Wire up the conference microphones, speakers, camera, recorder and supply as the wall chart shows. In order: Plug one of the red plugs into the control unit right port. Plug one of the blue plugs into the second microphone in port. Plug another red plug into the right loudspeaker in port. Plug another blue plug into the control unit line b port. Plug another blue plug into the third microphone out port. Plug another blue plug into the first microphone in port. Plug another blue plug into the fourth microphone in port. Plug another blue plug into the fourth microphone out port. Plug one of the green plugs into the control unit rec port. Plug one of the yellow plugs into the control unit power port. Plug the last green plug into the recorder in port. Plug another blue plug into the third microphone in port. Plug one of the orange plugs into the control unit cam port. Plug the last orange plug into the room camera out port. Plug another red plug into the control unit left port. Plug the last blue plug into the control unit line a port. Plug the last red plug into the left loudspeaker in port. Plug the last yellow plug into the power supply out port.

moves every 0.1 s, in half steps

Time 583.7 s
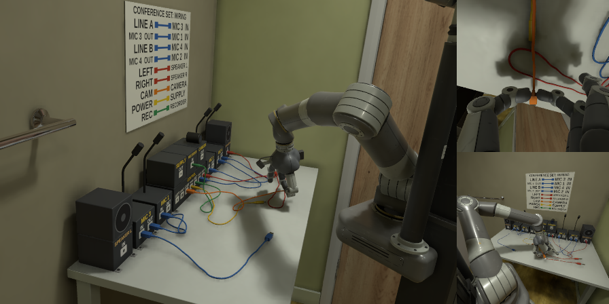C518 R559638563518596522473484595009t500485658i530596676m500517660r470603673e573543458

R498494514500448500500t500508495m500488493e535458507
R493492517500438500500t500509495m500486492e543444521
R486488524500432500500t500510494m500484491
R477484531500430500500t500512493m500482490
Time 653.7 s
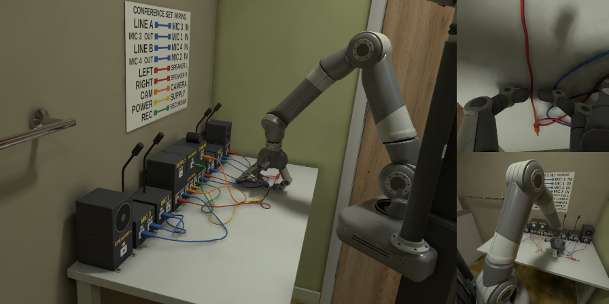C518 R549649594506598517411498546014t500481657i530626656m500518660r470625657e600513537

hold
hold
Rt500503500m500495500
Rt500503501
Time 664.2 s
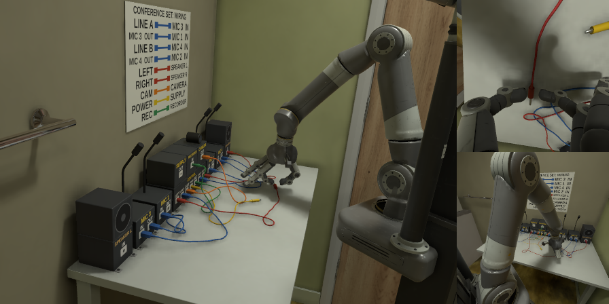C518 R554644589497598517400499493021t500477658i530623659m500521660r470625657e613508532

R500530500
R500526498
R500518498
R500512500
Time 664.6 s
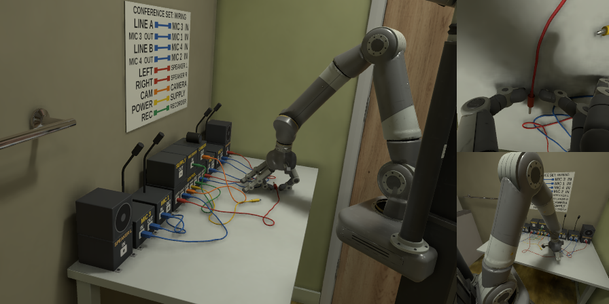C518 R554649589497598517400499493021t500477658i530623659m500521660r470625657e610510535

hold
R500504500i500502498
hold
Rt500500501i500503498
Ri500503497
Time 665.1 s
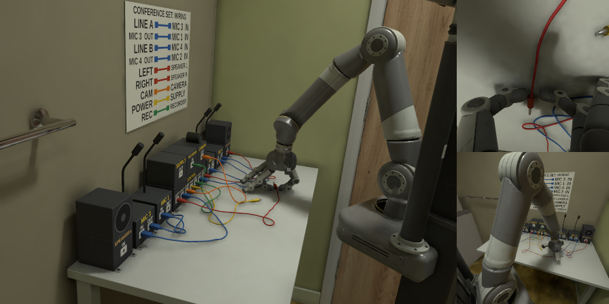C518 R554649589497598517400498493020t500477657i530623658m500521660r470625657e610510536

Ri500503497
Rt500503501i500501499m500496500
Rt500504500m500495500
Ri500499501
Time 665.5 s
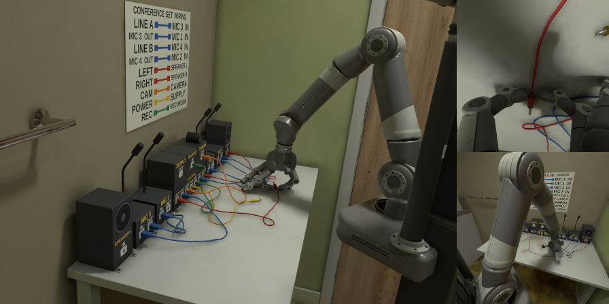C518 R554649589497598517400498493016t500479657i530626656m500518660r470625657e610510536

Rt500503501m500496501
Rt500503501m500496501
Rm500496501
Rt500503500m500495500
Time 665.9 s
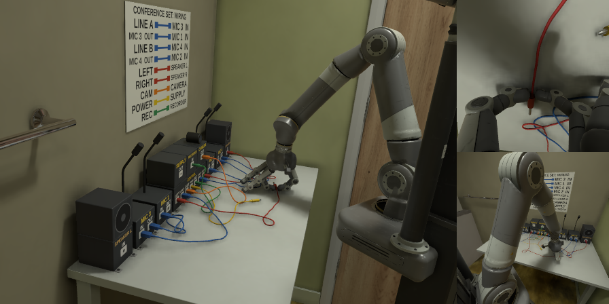C518 R554649589497598517400498493007t500483657i530625657m500513660r470625657e610510536

Rt500503500m500495500
Rt500503500m500495500
Rt500503501m500499501
Rt500501499i500499501m500496498r500499501
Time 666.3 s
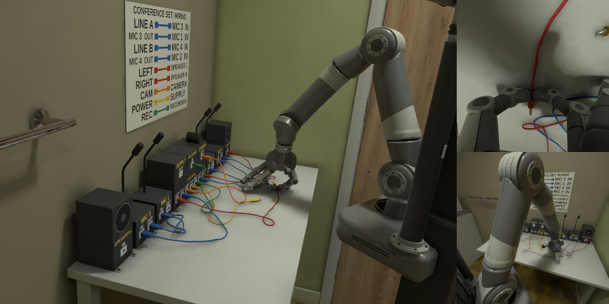C518 R554649589497598517400498493001t500485657i530625657m500509660r470625657e610510536

Rt500502499i500496504m500495498r500497503
Ri500495505r500496504
Rm500495498
Ri500497503r500497502
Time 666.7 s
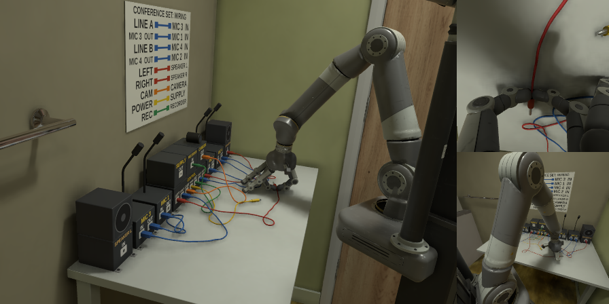C518 R553649589497598517400498493000t500485657i530623659m500509660r470622660e610510536

hold
Rr500498501
Ri500497502r500496503
hold
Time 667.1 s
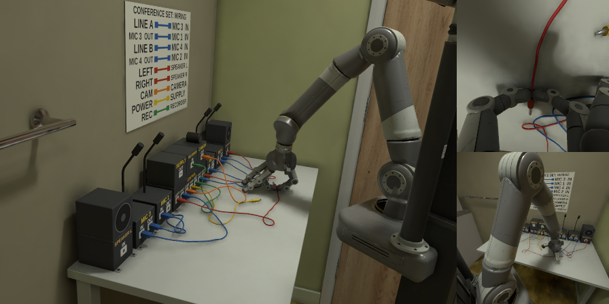C518 R553649589497598517400498493000t500485657i530623659m500509660r470618662e610510536

hold
Ri500493505
R502500500
R502498500
R502494500t500503499i500496504
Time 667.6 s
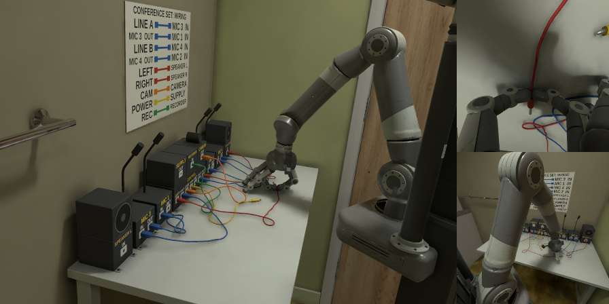C518 R554649589496598517400498493000t500485657i530620660m500509660r470616664e610510535

R502486500500498500500
R500478502501492504500i500496503
R500472502501486510500m500495497r500499501
R500468500498478516500i500498501r500498502
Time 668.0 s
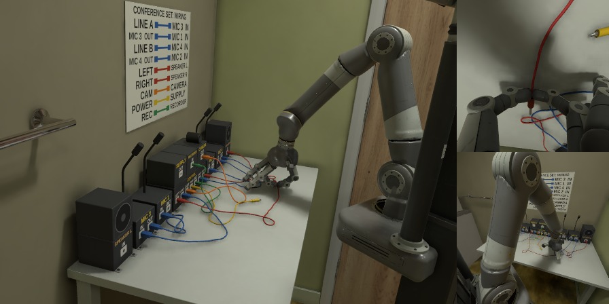C518 R553645590492598517401494487000t500485657i530615664m500509660r470616664e614508532

R500466498495474518500i500497502r500497502
R500474500496480514500i500498502r500498501
R500486502499490510500i500499501
R500496500499496504500r500501499
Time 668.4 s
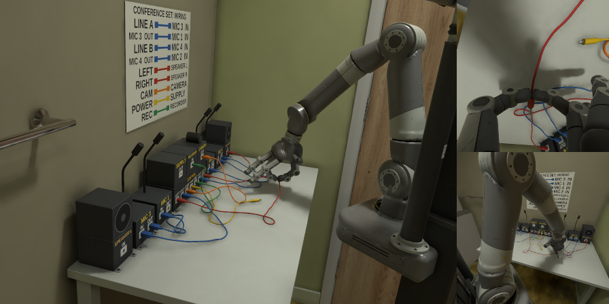C518 R553639589479597513405483473000t500485657i530614666m500509660r470613666e620506529

Ri500501499r500502499
Ri500500499r500501500
Ri500499501r500499501
Ri500498501r500497502
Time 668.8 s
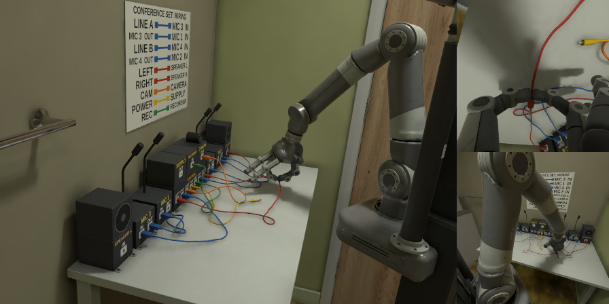C518 R553639589479597513405483472000t500485657i530614665m500509660r470614665e620506529

R500500500500498500500i500499501r500499500
R500500500500492500500
R498498500500484500500r500501499
R496496499498474500500i500501500
